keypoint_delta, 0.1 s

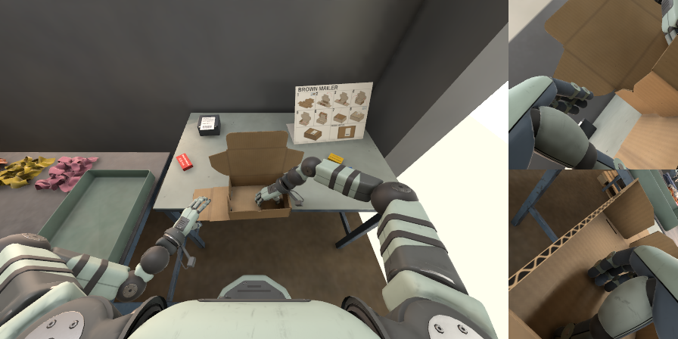R 59 672 338, -1 100 1, -100 -1 -10, 62, tips 14 -1 104, 18 75 105, 4 74 105, -11 77 102. L -187 595 261, 26 75 61, -32 66 -68, 81, tips 13 11 103, 18 -89 104, 3 -90 105, -11 -90 103. Base. Head 0 52. Camera 1466, 0 79 62, 100 0 0

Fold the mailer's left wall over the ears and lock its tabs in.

R503515499497500496506502498t499504501i500501500m500502501r500500500 L504516483496498506483495508t500500500i500500500m500500500r500500500 B500500500
